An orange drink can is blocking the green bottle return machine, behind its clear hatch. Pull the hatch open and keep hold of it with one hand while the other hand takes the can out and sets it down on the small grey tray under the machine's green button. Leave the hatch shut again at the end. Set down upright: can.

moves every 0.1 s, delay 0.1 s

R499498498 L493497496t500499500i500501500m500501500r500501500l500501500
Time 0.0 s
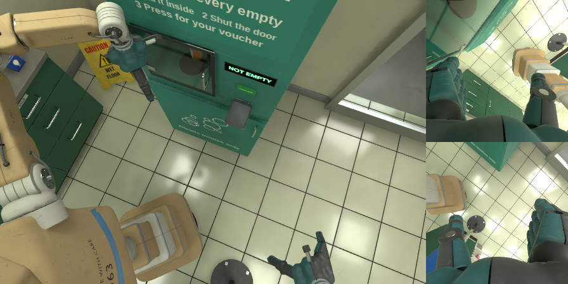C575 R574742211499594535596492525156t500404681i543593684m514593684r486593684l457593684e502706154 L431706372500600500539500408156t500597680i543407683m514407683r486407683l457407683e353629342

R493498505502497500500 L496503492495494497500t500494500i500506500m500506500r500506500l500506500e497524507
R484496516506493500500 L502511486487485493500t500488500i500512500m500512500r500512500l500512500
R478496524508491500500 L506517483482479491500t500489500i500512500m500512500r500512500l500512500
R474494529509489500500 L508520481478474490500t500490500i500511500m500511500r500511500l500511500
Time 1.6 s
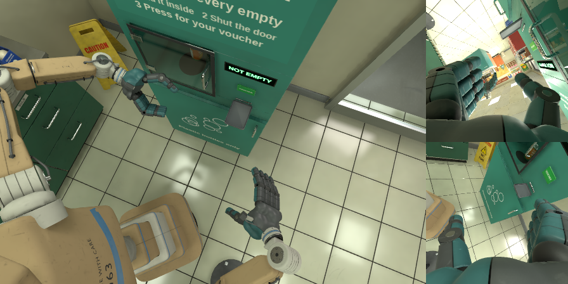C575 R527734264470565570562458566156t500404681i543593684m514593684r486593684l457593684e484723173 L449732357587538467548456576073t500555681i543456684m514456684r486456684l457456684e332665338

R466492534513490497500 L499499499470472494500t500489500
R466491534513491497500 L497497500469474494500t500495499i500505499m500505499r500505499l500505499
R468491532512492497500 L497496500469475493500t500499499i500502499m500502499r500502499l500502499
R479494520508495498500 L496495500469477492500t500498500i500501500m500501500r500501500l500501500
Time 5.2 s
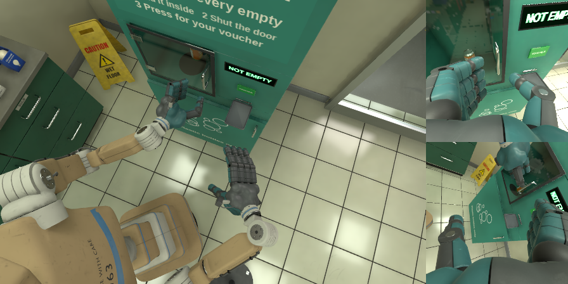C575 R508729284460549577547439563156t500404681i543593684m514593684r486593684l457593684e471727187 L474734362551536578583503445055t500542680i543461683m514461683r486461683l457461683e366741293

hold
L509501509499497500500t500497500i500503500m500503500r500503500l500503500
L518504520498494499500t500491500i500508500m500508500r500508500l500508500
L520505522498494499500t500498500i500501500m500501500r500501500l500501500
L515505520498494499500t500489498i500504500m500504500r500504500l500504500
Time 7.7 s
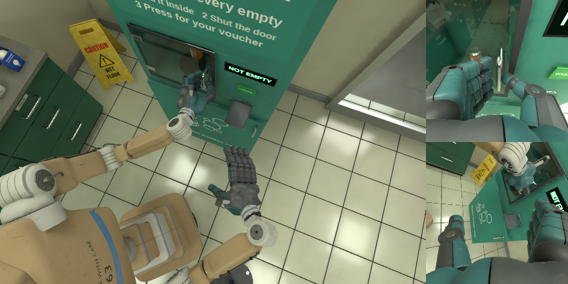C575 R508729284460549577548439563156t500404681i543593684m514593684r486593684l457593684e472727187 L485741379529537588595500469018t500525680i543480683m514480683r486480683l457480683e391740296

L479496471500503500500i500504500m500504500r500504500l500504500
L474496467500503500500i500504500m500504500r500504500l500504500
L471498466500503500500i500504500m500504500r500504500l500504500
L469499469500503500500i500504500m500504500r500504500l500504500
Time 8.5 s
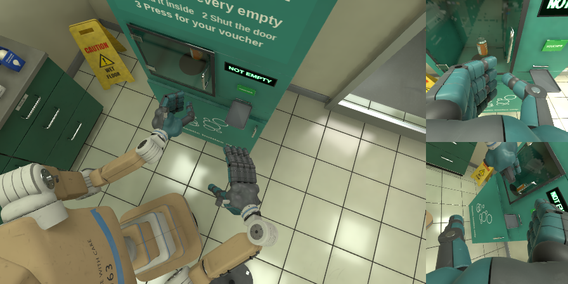C575 R508729284460549577547439563156t500404681i543593684m514593684r486593684l457593684e471727187 L461741354538537585591500459009t500525680i543490683m514490683r486490683l457490683e362746265

L465499481503503498500t500498500i500502500m500502500r500502500l500502500
L471499486503502499500t500496500i500503500m500503500r500503500l500503500
L476499489503502499500t500496500
L479499491503502499500t500496500
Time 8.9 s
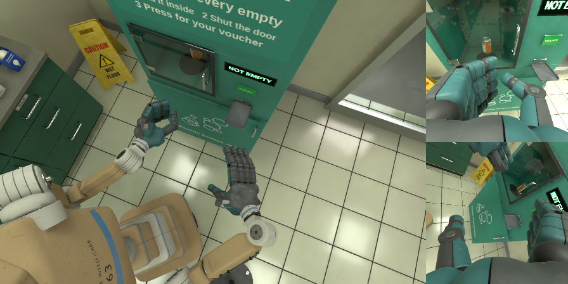C575 R508729284460549577547439563156t500404681i543593684m514593684r486593684l457593684e471727187 L448741347542534584589500455005t500523680i543491683m514491683r486491683l457491683e350743255

L480499491503501500500t500496500i500501500m500501500r500501500l500501500
L488498494t500496500
Lt500496500
Lt500496500
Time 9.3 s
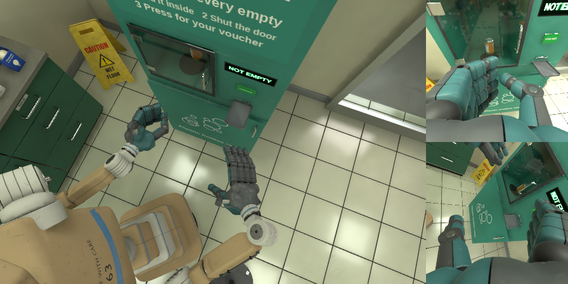C575 R508729284460549577547439563156t500404681i543593684m514593684r486593684l457593684e472727187 L441741344544530584588501453000t500519680i543492683m514492683r486492683l457492683e342739247

Lt500496500
Lt500496500
Lt500496500
L498498497t500496500
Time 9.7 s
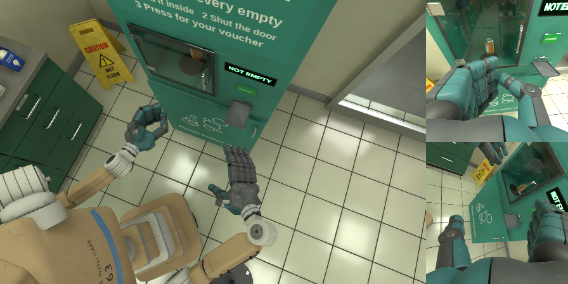C575 R508729284460549577547439563156t500404681i543593684m514593684r486593684l457593684e471727187 L441741344544530585589501454000t500514680i543493683m514493683r486493683l457493683e342739247

L497499498t500497499i500502500m500502500r500502500l500502500
Lt500493497i500504499m500504499r500504499l500504499
Lt500489495i500505498m500505498r500505498l500505498
L500498498t500494497i500502499m500502499r500502499l500502499
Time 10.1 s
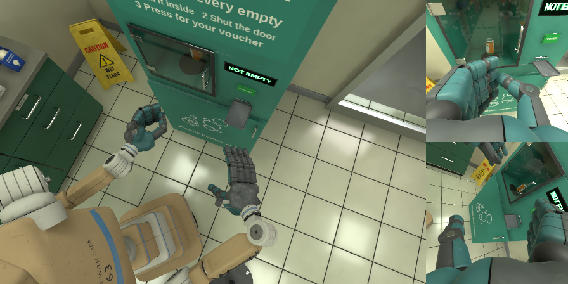C575 R508729284460549577548439563156t500404681i543593684m514593684r486593684l457593684e471727187 L440741344544530585589501454000t500512680i543494683m514494683r486494683l457494683e341739247

Lt500499500i500499500m500499500r500499500l500499500
L510497504500501499500t500502500i500497500m500497500r500497500l500497500
L528496515500502499500t500509501i500490501m500491501r500491501l500490501
L540494523500503500500t500517501i500485500m500484501r500484501l500485500
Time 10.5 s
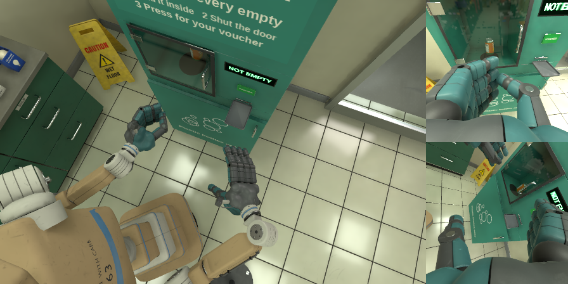C575 R508729284460549577547439563156t500404681i543593684m514593684r486593684l457593684e471727187 L442741344545530584588500453000t500511679i543493683m514493683r486493683l457493683e342739250

L541493524t500518501i500486500m500486500r500486500l500486500
L540493523500502500500i500486500m500486500r500486500l500486500
L539492521501502499500
L537493522i500495500m500495500r500495500l500495500
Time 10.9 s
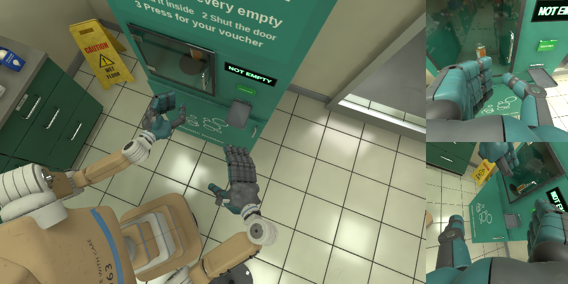C575 R508729284460549577548439563156t500404681i543593684m514593684r486593684l457593684e471727187 L460739356548530583587500450024t500527681i543477684m514477684r486477684l457477684e355744274

L536494523501500499500
L533496524
L527499523501499500500t500501500
L520501520501498500500
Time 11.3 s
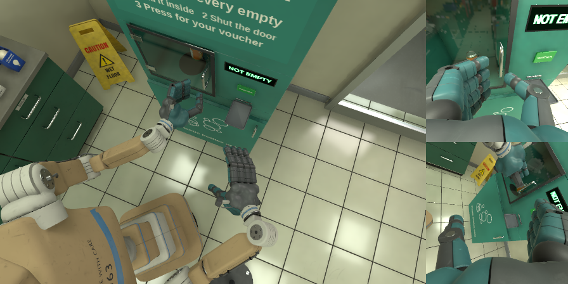C575 R508729284460549577548439563156t500404681i543593684m514593684r486593684l457593684e471727187 L477738367548528583587500450033t500531681i543472684m514472684r486472684l457472684e369743289

L513503516501497499500
L508503513501497499500
L506503510500497500500
L505503509500497500500
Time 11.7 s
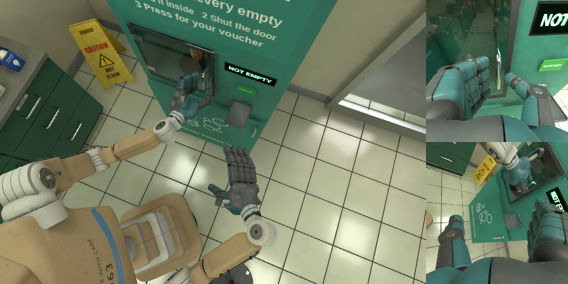C575 R508729284460549577547439563156t500404681i543593684m514593684r486593684l457593684e471727187 L484739376545527585589500454033t500531681i543472684m514472684r486472684l457472684e377742295

L506502509501497500500
L504501507
hold
hold
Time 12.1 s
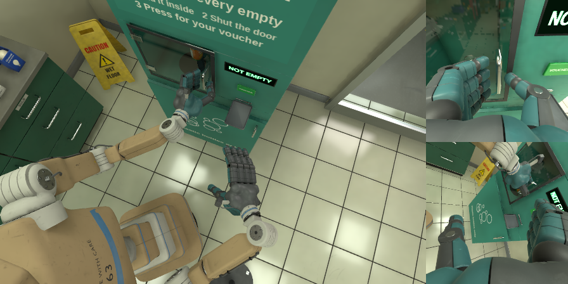C575 R508729283460549577547439563156t500404681i543593684m514593684r486593684l457593684e471727187 L485740380541525588591500458032t500531681i543473683m514473683r486473683l457473683e382741296

hold
L503499504498501501500
Li500498500
Li500498501
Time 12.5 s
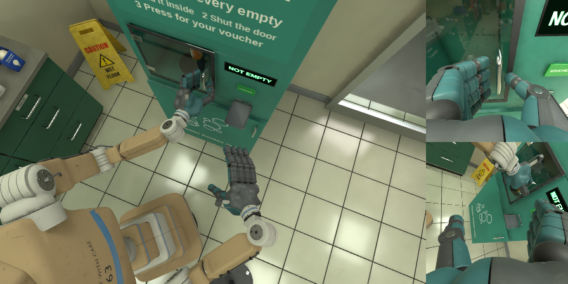C575 R508729284460549577547439563156t500404681i543593684m514593684r486593684l457593684e471727187 L485740380540525588591500459032t500531681i543473683m514473683r486473683l457473683e383741295

L502499503501502500500t500494499i500504500m500504500r500504500l500504500
L501499501505503498500
L500499500507504497500
L500498499508504497500t500495500i500504500m500504500r500504500l500504500
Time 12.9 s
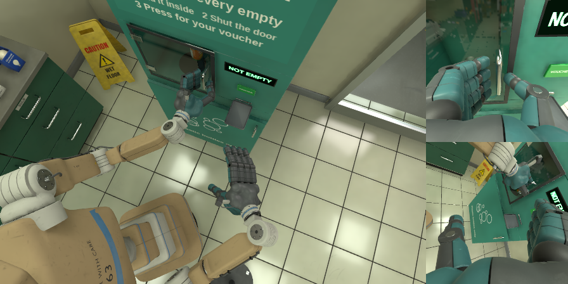C575 R508729284460549577548439563156t500404681i543593684m514593684r486593684l457593684e471727187 L486741380541520589591500458027t500528680i543475683m514475683r486475683l457475683e382742294

L500497498506503497500t500496500i500504500m500504500r500504500l500504500
Lt500496500i500504500m500504500r500504500l500504500
L499498497t500496500i500504500m500504500r500504500l500504500
Lt500496500i500504500m500504500r500504500l500504500
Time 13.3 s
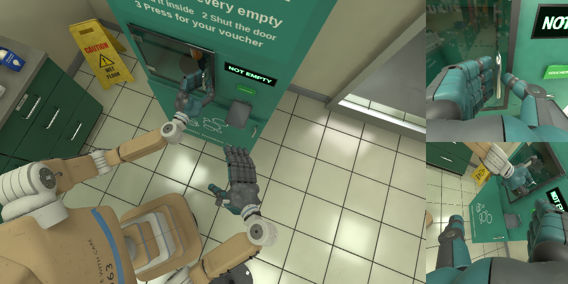C575 R508729284460549577548439563156t500404681i543593684m514593684r486593684l457593684e471727187 L486741381544511589589500455018t500524680i543480683m514480683r486480683l457480683e380743292

Lt500496500i500504500m500504500r500504500l500504500
Lt500496500i500504500m500504500r500504500l500504500
L499498499501500500500t500496500i500504500m500504500r500504500l500504500
Lt500496500i500504500m500504500r500504500l500504500
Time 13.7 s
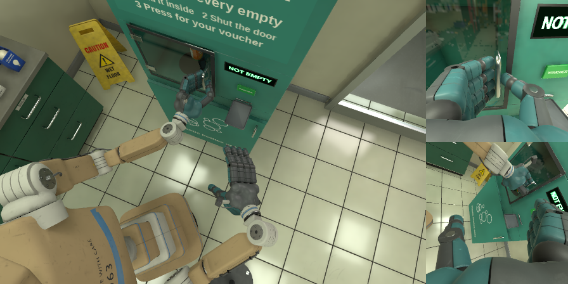C575 R508729284460549577547439563156t500404681i543593684m514593684r486593684l457593684e471727187 L486741380545511589589500455009t500520680i543484683m514484683r486484683l457484683e380743292

L499498498t500501500i500504500m500504500r500504500l500504500
Li500504500m500504500r500504500l500504500
Li500504500m500504500r500504500l500499500
L498498496i500504500m500504500r500504500
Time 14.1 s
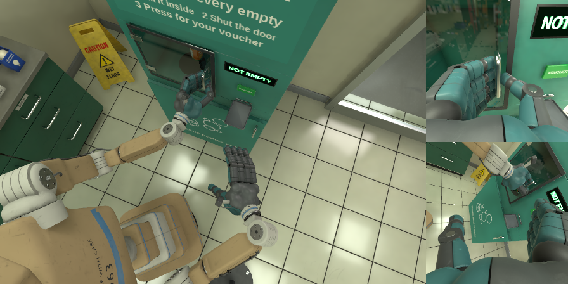C575 R508729284460549577547439563156t500404681i543593684m514593684r486593684l457593684e471727187 L486741380545511589589500455004t500519680i543489683m514489683r486489683l457489683e380743291

L496498492500501500500t500493497i500501499m500501499r500501499l500501499
L494498489t500485494i500504498m500504498r500504498l500503498
L492498487500502500500t500480492i500506497m500506497r500506497l500506497
L489498483t500483493
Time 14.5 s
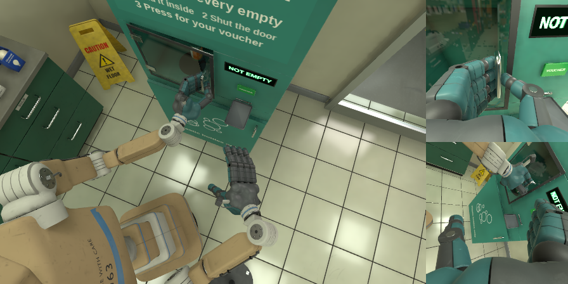C575 R508729284460549577548439563156t500404681i543593684m514593684r486593684l457593684e471727187 L484741377546511588589501454000t500516679i543491682m514491682r486491682l457491682e376744288

L485498480500502499500t500486494i500506498l500506498
L478498475499503499500m500505498r500506498
L472498469499504500500i500506498m500505498l500506498
L467498466499504500500
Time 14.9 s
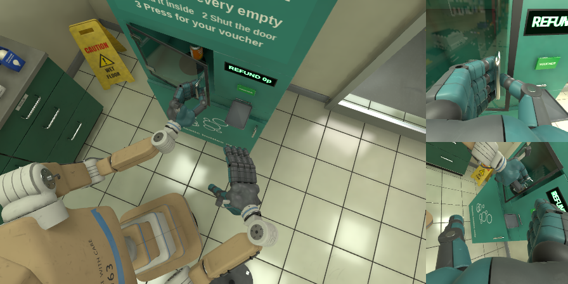C575 R508729284460549577548439563156t500404681i543593684m514593684r486593684l457593684e471727187 L479741369548511587587501451000t500513678i543492682m514492682r486492682l457492682e370745281

L464498467498503500500
L462498469497502500500
L461498472497502500500t500488495m500503499
L462498475497502500500
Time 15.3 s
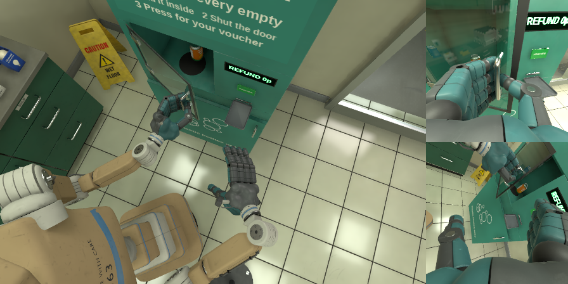C575 R508729284460549577547439563156t500404681i543593684m514593684r486593684l457593684e471727187 L464740355552514584585502448000t500512677i543494681m514494681r486494681l457494681e355745264

L464498479497501500500
L468498483t500490496m500504498l500505498
L474498487498500500500
L478498489498500501500
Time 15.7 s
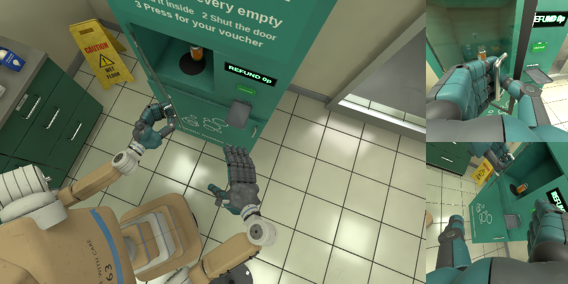C575 R508729284460549577547439563156t500404681i543593684m514593684r486593684l457593684e471727187 L448740346553516583584501446000t500510677i543493682m514493682r486493682l457493682e341739251

L480498490r500505498l500506497
L487498492t500489495i500505498m500505498l500506498
Ll500505498
hold
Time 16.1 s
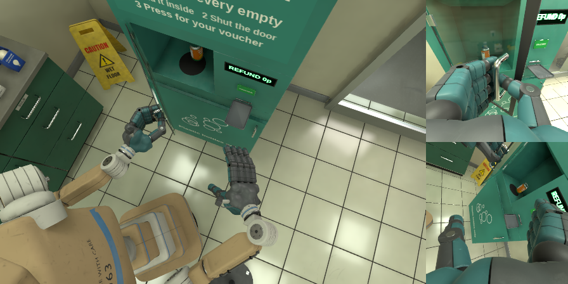C575 R508729284460549577547439563156t500404681i543593684m514593684r486593684l457593684e472727187 L440740343553518583584502446000t500509677i543493682m514493682r486493682l457493682e334735245

hold
Lt500495498i500503499m500503499r500503499l500503499
L499497496t500501500i500501500m500501500r500501500l500501500
L498497495499500500500i500499500m500499500r500499500l500499500
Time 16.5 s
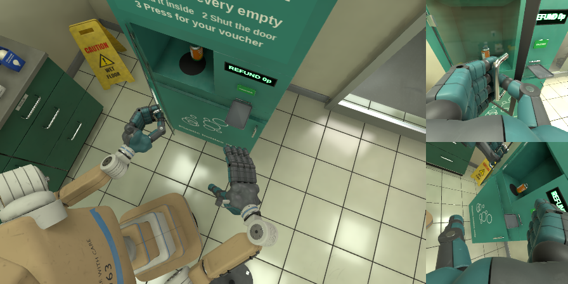C575 R508729284460549577548439563156t500404681i543593684m514593684r486593684l457593684e472727187 L440740343553518583584502446000t500509677i543493682m514493682r486493682l457493682e334735245

L498497495500501500500t500502500i500498500m500498500r500498500l500498500
L497497495499501500500i500498499m500498499r500498499l500498499
L496496495t500504500i500498499m500498499r500498499l500498499
L496496494t500513502i500491500m500491500r500491500l500490500
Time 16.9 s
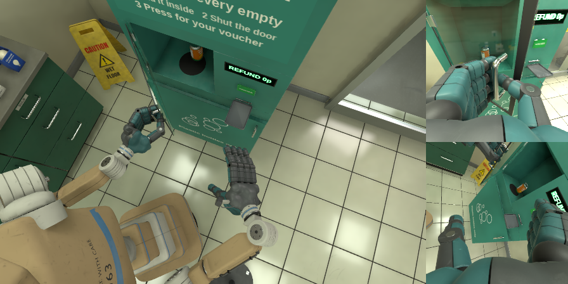C575 R508729284460549577547439563156t500404681i543593684m514593684r486593684l457593684e471727187 L439740342554519582583502445000t500510677i543489683m514490683r486490683l457489683e333734245

L495498494498500500500t500524503i500485501m500485501r500485501l500483500
L495499494t500532503i500483501m500483501r500483501l500484500
L494500494499500500500t500530502i500482501m500482501r500482501l500478500
L490503490497501500500t500520501i500484500m500484500r500484500l500482500
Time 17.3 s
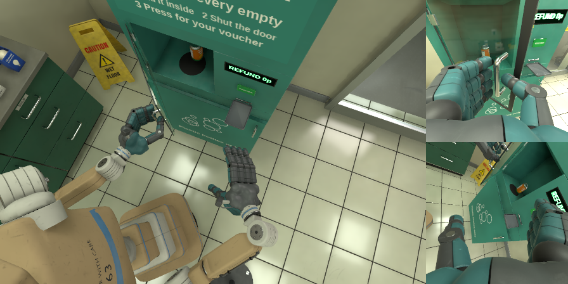C575 R508729284460549577547439563156t500404681i543593684m514593684r486593684l457593684e472727187 L437740340554520582583501445026t500528679i543475683m514475683r486475683l457475683e331733242

L487509484495502500500t500510500i500489500m500489500r500489500l500488500
L488523482494502501500t500502500l500494500
L491537484493502502500i500498500m500498500r500498500l500498500
L497546489493502503500
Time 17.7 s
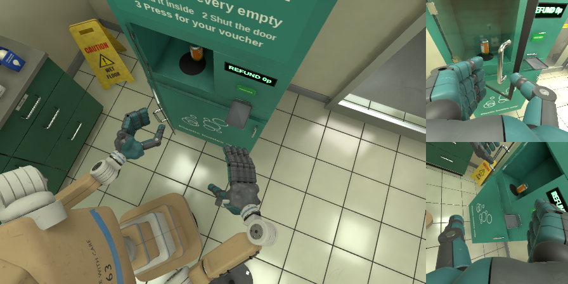C575 R508729284460549577547439563156t500404681i543593684m514593684r486593684l457593684e472727187 L432746335555526579582498443059t500545680i543460684m514460684r486460684l457460684e329728233

L503550494493502503500
L507550497494501504500
L510549499495500505500
L513549501495499505500
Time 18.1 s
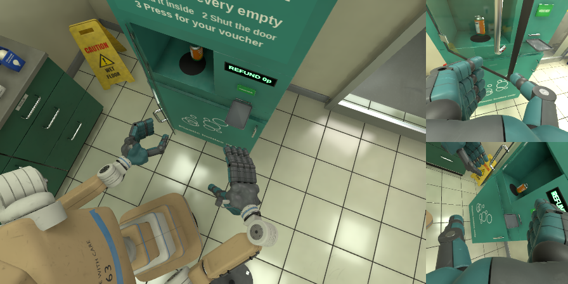C575 R508729284460549577548439563156t500404681i543593684m514593684r486593684l457593684e472727187 L433768332555536575582496442059t500545680i543459684m514459684r486459684l457459684e332730233

L516548503496498505500
L519546506497497505500
L522545508497496505500
L525542511499494506500
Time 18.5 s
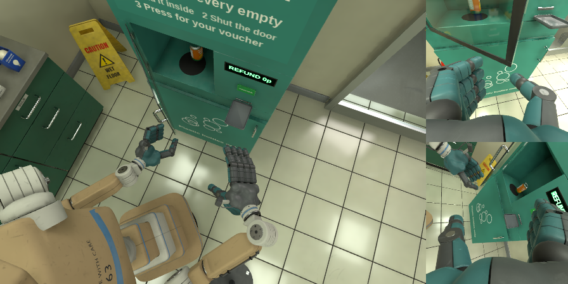C575 R508729284460549577547439563156t500404681i543593684m514593684r486593684l457593684e471727187 L441790334550544575583499445059t500545680i543459684m514459684r486459684l457459684e342737240

L528541513501493507500
L532535515502491507500
L534528518504489508500
L534516519506487507500
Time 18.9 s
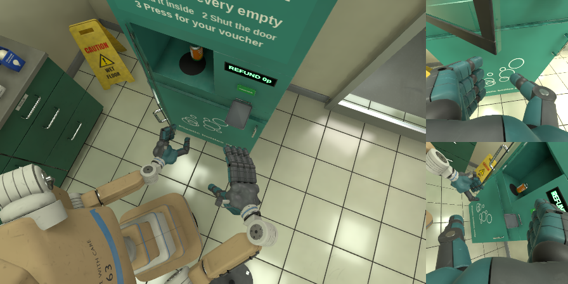C575 R508729284460549577548439563156t500404681i543593684m514593684r486593684l457593684e471727187 L453809341538547580588508454059t500544680i543459684m514459684r486459684l457459684e361745251

L532504521508485506500
L527489521508484505500
L522477521509484504500
L516468519510484503500
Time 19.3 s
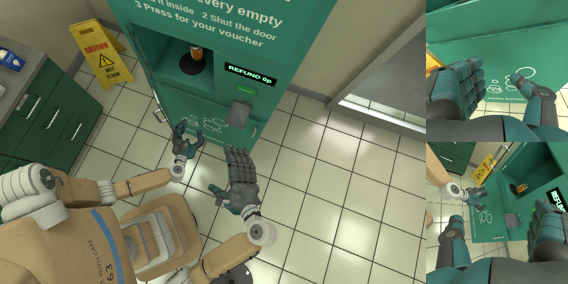C575 R508729284460549577548439563156t500404681i543593684m514593684r486593684l457593684e471727187 L468811352513537592595521478059t500544680i543459684m514459684r486459684l457459684e395746266

L511461519510485502500
L508456518511485501500
L506453518512485500500
L505451517512486499500
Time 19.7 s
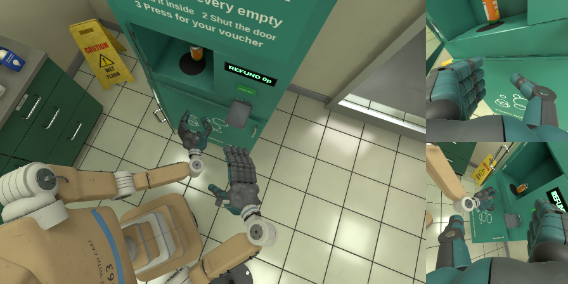C575 R508729284460549577548439563156t500404681i543593684m514593684r486593684l457593684e471727187 L472797360493523597597525501059t500544680i543459684m514459684r486459684l457459684e407742272

L503450516512486499500
L502450515513486499500
L502452514513488499500
L500468507509493499500
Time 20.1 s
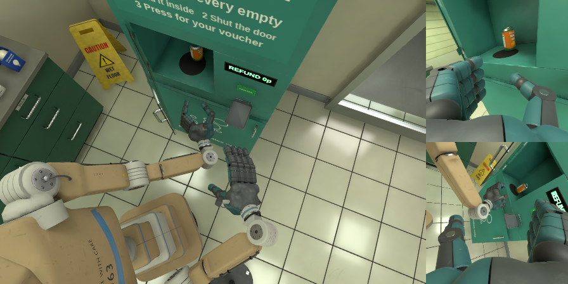C575 R508729284460549577548439563156t500404681i543593684m514593684r486593684l457593684e471727187 L474776368473504596594521525059t500544680i543459684m514459684r486459684l457459684e422735281

L498487501
hold
hold
hold
